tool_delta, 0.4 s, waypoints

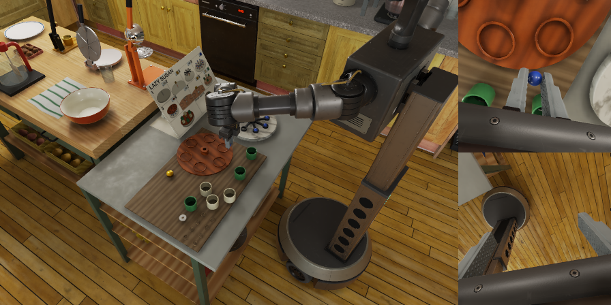R 634 638 1441, 0 100 0, 68 0 73, 110. L 1 1048 990, 0 100 0, 46 0 89, 18. Base. Camera 1138, 0 75 67, 100 0 0

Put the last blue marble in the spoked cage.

R500500500500500500500 L507629503500500500498 B500500500
